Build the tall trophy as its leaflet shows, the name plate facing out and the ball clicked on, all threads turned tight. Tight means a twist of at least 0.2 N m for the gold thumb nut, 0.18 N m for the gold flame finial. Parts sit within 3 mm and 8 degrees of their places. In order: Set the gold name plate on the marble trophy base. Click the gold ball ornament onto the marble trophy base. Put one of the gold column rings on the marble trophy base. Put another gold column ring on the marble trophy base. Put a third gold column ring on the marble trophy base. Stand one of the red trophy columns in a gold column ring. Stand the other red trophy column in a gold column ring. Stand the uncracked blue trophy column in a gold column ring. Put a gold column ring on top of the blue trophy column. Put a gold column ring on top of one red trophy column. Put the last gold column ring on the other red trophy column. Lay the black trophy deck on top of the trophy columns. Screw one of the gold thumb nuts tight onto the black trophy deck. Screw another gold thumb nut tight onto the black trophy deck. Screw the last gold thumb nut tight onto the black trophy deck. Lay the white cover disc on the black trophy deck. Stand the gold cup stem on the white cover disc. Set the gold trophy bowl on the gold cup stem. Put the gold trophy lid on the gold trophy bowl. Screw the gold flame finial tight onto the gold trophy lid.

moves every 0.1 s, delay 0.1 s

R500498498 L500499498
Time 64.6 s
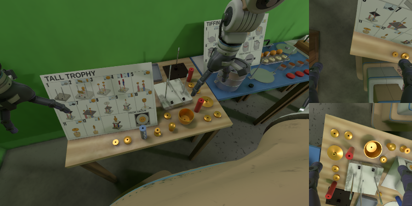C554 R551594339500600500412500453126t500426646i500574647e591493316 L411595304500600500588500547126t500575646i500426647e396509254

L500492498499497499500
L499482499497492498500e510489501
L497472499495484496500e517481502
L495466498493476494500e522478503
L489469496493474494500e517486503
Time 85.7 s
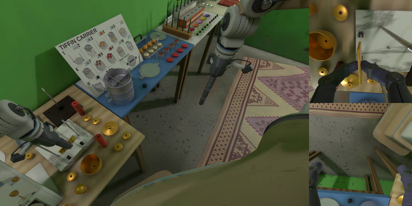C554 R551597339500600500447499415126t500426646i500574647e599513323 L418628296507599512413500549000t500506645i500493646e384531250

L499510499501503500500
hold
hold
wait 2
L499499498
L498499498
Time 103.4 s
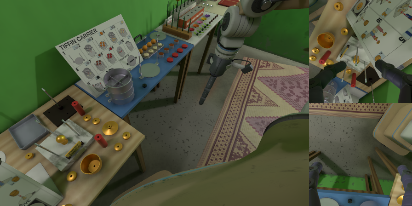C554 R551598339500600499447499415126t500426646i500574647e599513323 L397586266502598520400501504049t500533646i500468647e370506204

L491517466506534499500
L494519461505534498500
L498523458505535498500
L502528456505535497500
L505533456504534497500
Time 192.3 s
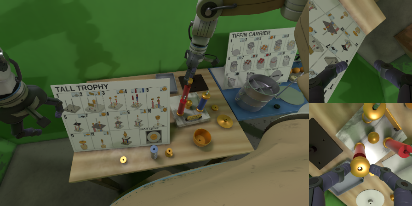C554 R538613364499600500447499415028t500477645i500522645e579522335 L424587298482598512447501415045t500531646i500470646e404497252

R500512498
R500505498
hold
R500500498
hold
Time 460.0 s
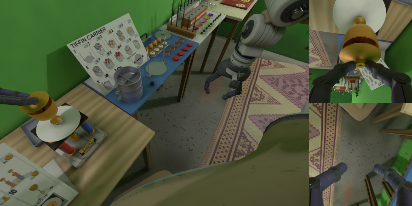C554 R558600334492600502409491540045t500469646i500531647e613524315 L414574309522581554407501537014t500515646i500485646e371512224

hold
L500500498
Lt500495499i500507498
Lt500494498i500508497
Lt500495498i500506498
Lt500499499i500502499
Lt500501500i500499500
Lt500504500i500496500
Lt500505500i500494500
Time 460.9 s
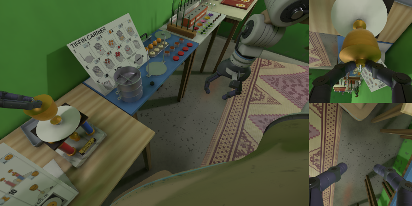C554 R558600334492600502409491540045t500469646i500531647e613524315 L414577309522581554407500537014t500516646i500485646e371514224

Lt500514500i500486500
Lt500514500i500485501
Lt500509500i500491501
Lt500501500i500498500
hold
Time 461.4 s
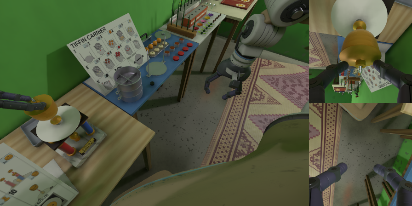C554 R558600334492600502409491540045t500469646i500531647e613524315 L414578309522581554407501537043t500530646i500471647e371514224

Lt500498500
Li500501500
hold
L500498498
L499497497
L497495492
L495493486
L492488482499501500500
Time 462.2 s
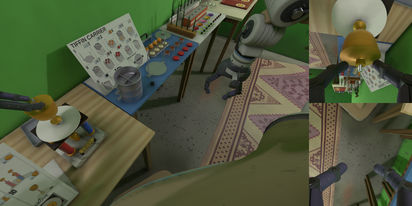C554 R558600334492600502409491540045t500469646i500531647e613524315 L414576307522581554407500537040t500529646i500472646e370514221

L490484479498503500500
L485487474496510502500e497493479
L480493469494519504500
L475499463491526506500
L472504458490529507500
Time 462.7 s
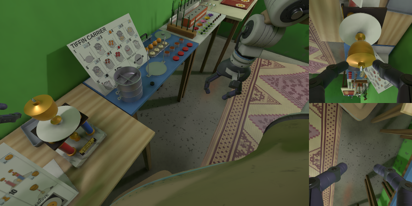C554 R558600334491600502409491540045t500469646i500531647e613524315 L406572294528585544416500555040t500529646i500472646e368512210

L470506457491531508500
L468507457491532509500e505487499
L464508462492531511500e509480504
L459508468494532512500e510479509
L455508475495532513500
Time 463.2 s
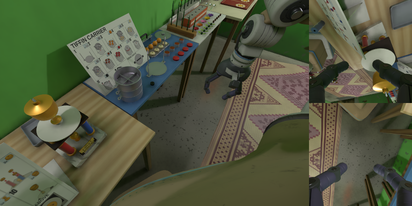C554 R558600334492600502409491540045t500469646i500531647e613524315 L388576272529595514458500591040t500529646i500472646e371505208

L452510479496532514500
L453516483498531514500
L455523486499531514500
L462532489501532514500
L468541491502530513500
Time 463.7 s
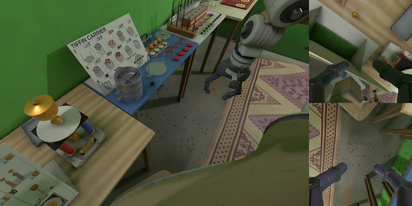C554 R558600334492600502409491540045t500469646i500531647e613524315 L366584264513599499508500600040t500529646i500472646e372503212

L476547492502519509500e488529498
L482550494501508504500e487536500
L486552495501502502500e489538503
L489553497e491539504
L493554497e494539506
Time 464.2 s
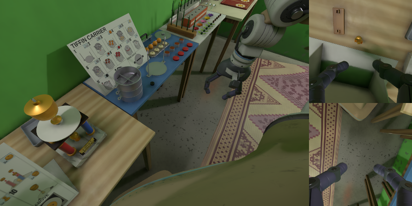C554 R558600334492600502409491540045t500469646i500531647e613524315 L354608261501600499537500593040t500529646i500472646e367518213

L496552497e496536506
L498548498
L500539499
L500530499
L500519499
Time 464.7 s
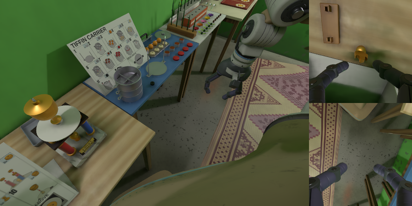C554 R558599334492600502409491540045t500469646i500531647e613524315 L352634260500600499537500593040t500529646i500472646e366535217

L501509499
L501502499
hold
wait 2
L501499500
L501499501
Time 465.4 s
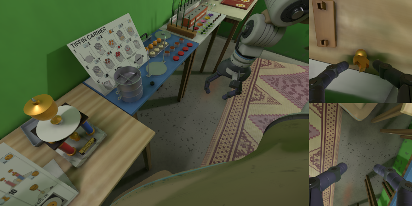C554 R558600334492600502409491540045t500469646i500531647e613524315 L352640260500600500537500593040t500529646i500472646e366538217

hold
L501498500
hold
hold
L501508499
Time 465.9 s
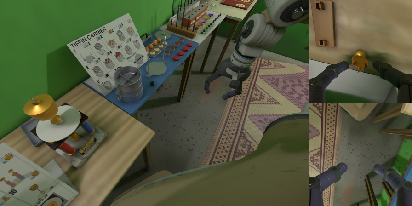C554 R558600334492600502409491540045t500469646i500531647e613524315 L352640260500600500537500593040t500529646i500472646e366538218

L501517498
L501521498
L501521499
L501515499
L500508498
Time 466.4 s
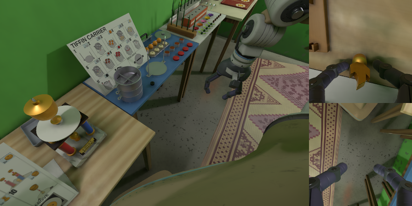C554 R558600334492600502409491540045t500469646i500531647e613524315 L352650260500600500537500593040t500529646i500472646e367544221

L501503499
hold
hold
hold
Lt500489500i500511500
Lt500494498i500509498
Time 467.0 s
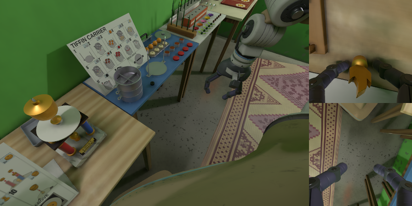C554 R558600334492600502409491540045t500469646i500531647e613524315 L352651260500600500537500593040t500529646i500472646e367545221

Lt500497500i500503500
Lt500496500i500504500
Lt500491498i500511497
Lt500497501i500503501
Lt500495498i500509497
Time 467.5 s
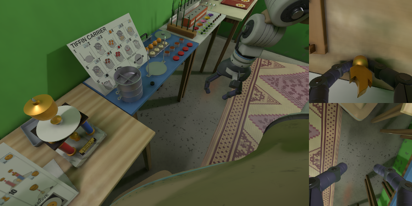C554 R558600334492600502409491540045t500469646i500531647e613524315 L352651260500600500537500593022t500520646i500481646e367544221

Lt500487495i500520492
Lt500481492i500527487
L500499499t500484493i500524489
L500493499t500483493i500524489
L500483499i500524490
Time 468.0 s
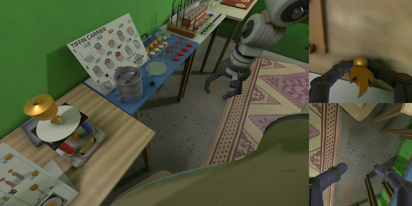C554 R558600334492600502409491540045t500469646i500531647e613524315 L352650260500600500537500593019t500518645i500482646e367544221

L501469499t500484494i500523490
L501455499
L502445500
L504442502t500485494i500523491
L507444504i500522491
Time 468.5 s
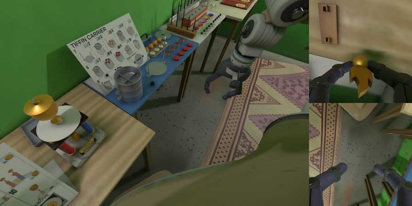C554 R558599334492600502409491540045t500469646i500531647e613524315 L353627261499600501537499593019t500518645i500482646e365531214

L509444506e503471500
L512446508499494499500e505471505
L515451510499481499500t500486495i500521492e507472509
L518458512499471499500e509473513
L520463514499467500500e512471516
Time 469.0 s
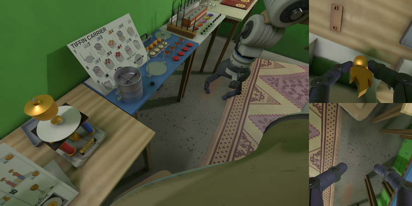C554 R558600334492600502409492540045t500469646i500531647e613524315 L359602266500600501514499599020t500518645i500482646e368517214

L523467517499466500500t500487495i500520492e514472519
L525472519500466499500e515475520
L528476522500465499500t500488496i500518493e515481523
L530481522500465499500e516484524
L531483523500465500500i500517493e517487525
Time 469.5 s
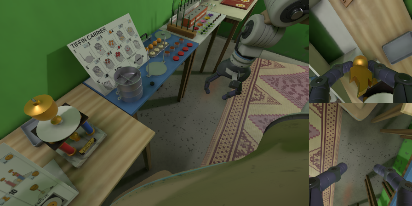C554 R558600334492600502409491540045t500469646i500531647e613524315 L373588277500600500452500588020t500519646i500482646e375505224

L531483523500466500500t500489496e519487525
L531484524500465499500i500516494e520488526
L531484524500465499500e522488525
L531484524500465499500i500515494e524489525
L531484523501465500500t500490496e526489524
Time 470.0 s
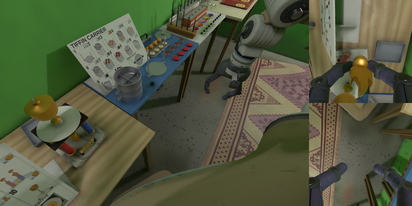C554 R558600334492600502409491540045t500469646i500531647e613524315 L389580290500600499410500543020t500519646i500482646e386498236

L531484523501465500500e527492524
L531484523500465500500e530492523
L531484524500465499500e533492523
L531484524501465499500e534494523
L528486521501468500500t500488496i500517494e531498520
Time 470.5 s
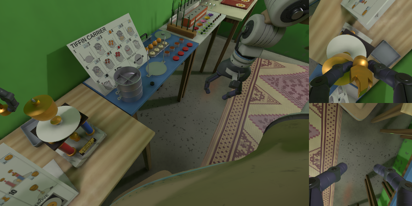C554 R558600334492600502409491540045t500469646i500531647e612524315 L406571303500600500402500479020t500519646i500482646e402493248

L523488517501474500500e529499517
L517490512500480500500
L511493507500487500500
L505496503501493499500
Lt500490496i500515494
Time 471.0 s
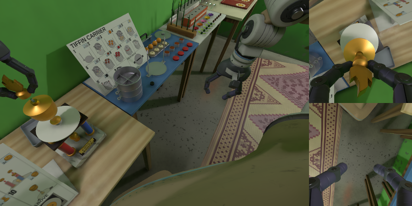C554 R558600334492600502409491540045t500469646i500531647e612524315 L414567310499600499413499450020t500518646i500482646e412493253

L499499498
hold
Li500515495
hold
hold
L499500496
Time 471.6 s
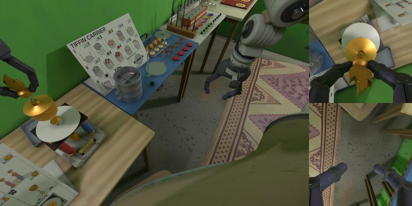C554 R558600334492600502409491540045t500469646i500531647e612524315 L414567310500600500414500449020t500518646i500481646e412493253

hold
hold
hold
L500504498
L500509498499500499500
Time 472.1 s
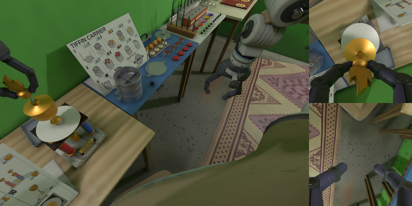C554 R558600334492600502409491540045t500469646i500531647e612524315 L414568310500600500414500449020t500518646i500481646e411493253

L499508498
L499505498
L500504498
L500504498
L500505498
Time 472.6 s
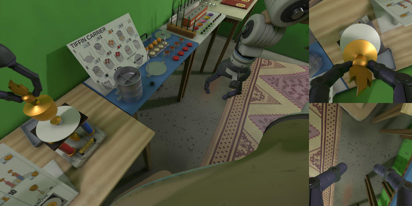C554 R558600334492600502409491540045t500469646i500531647e612524315 L414572310501600499414500449020t500518646i500481646e410495254

L499505498
hold
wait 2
Lt500489496i500518493
Li500519492
L500499497501513500500
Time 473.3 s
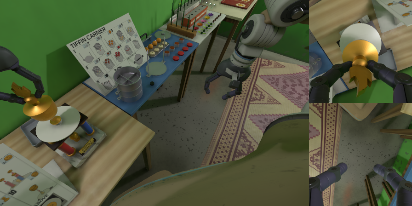C554 R558600334492600502409491540045t500469646i500531647e612524315 L414573310501600499414501449020t500518645i500481646e409496254

L500500497501536500500
L500500497501553501500
L500500497500560501500
L500500497500562501500e507497501
L500500497500562500500e503501502
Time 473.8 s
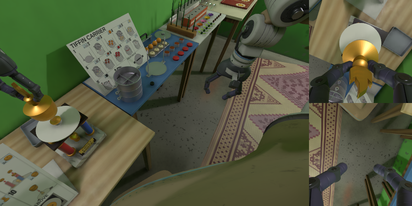C554 R558600334491600502409491540045t500469646i500531647e612524315 L414574310500600500406500533020t500518646i500482646e410493252

L499500497500561500500e501502502
L499500497500560500500
L499500498500560500500e503501502
L499499498500561500500e501503503
L499500498500560500500e501502502
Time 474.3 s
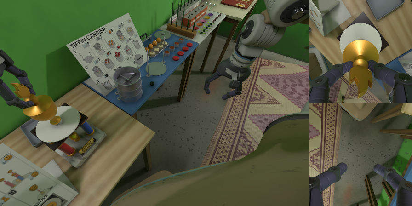C554 R558600334491600502409491540045t500469646i500531647e612524315 L414574310500600500488500599020t500519646i500482646e411493253

L499500498500560500500e502502502
L499499498500561500500e501503502
L499500498500562500500
L499500498500560500500e502501502
L499499498500560500500e501503503
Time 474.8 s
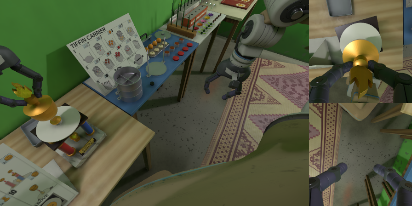C554 R558600334492600502409491540045t500469646i500531647e612524315 L414574309500600500583501556020t500519646i500482646e411492253

L499500499500560500500
L499500499500559500500e505498500
L500499498500547500500
L500500499500524500500
hold
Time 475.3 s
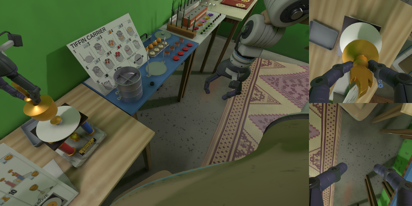C554 R558600334492600502409491540045t500469646i500531647e612524315 L414574310499600499596500473020t500519646i500482646e412491252

hold
Lt500490497i500513496
L500499498t500497499i500505499
Lt500501500i500499500
L499499499t500503500i500497500
Lt500503500
hold
L500499498500497500500
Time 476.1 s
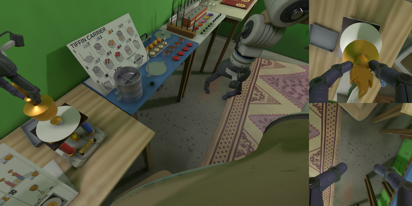C554 R558600334492600502409491540045t500469646i500531647e612524315 L414574310499600500596501473026t500522646i500479646e412491252

L500499498501478500500t500501500i500499500
L500499498501457500500i500499500
L500499498500447500500i500498500
L500499498500444500500
L500499498500444500500
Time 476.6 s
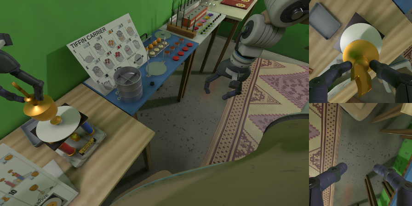C554 R558600334492600502409491540045t500469646i500531647e612524315 L414574310499600500594501534029t500523646i500478646e410494254

L500499497500445500500e499506504
L500499497500444500500e501503502
L499498498501445500500e501502502
L500499498500444500500e503501502
L500499498500445500500e503501502
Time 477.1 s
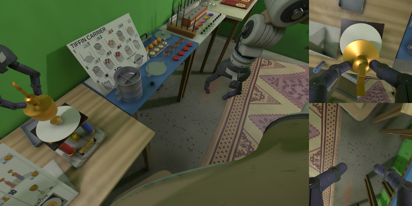C554 R558600334492600502409491540045t500469646i500531647e612524315 L414573310500600500519500598030t500523646i500477646e409496254

L500499498500445500500e503501502
L499499498500445500500e502501502
L500499498500446500500e503501503
L500499498500445500500e502502503
L500500498500444500500e502502502
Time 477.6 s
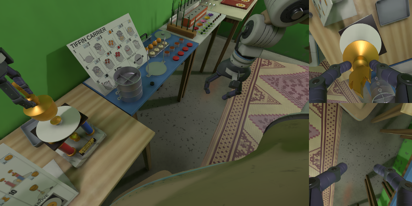C554 R558600334492600502409491540045t500469646i500531647e612524315 L414574310500600500428500569030t500523646i500477646e409496254

L499499498500444500500e502501502
L499499498500444500500e502502502
L500499498500444500500e503501502
L500499498500444500500e503501502
L500499498501445501500e502501502
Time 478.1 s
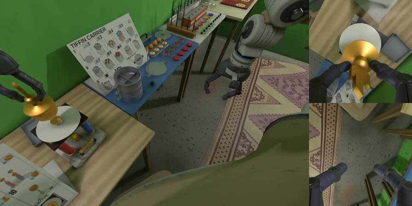C554 R558600334492600502409491540045t500469646i500531647e612524315 L414574310500600499403500475030t500523646i500477646e409495254

L500499498501443500500e501502502
L499499498500444500500e502502502
L499499498500444500500e502502503
L500499498500445500500e501502502
L500500498501444500500e501502501
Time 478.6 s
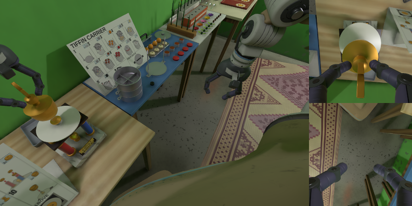C554 R558600334492600502409491540045t500469646i500531647e612524315 L414574310499600500472499404030t500523646i500477646e409496254

L500500498501449500500
L499499497500467500500
hold
hold
hold
